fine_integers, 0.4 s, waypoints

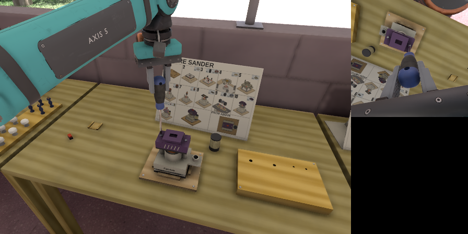R 576 -73 1161, 0 0 -100, -70 71 0, 31. Camera 138 -316 1434, 73 32 -60, 41 -91 1
57633,-7345,116146,-11852,29051,48,3086

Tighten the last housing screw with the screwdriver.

57560,-7238,115670,-24238,19930,41,2156
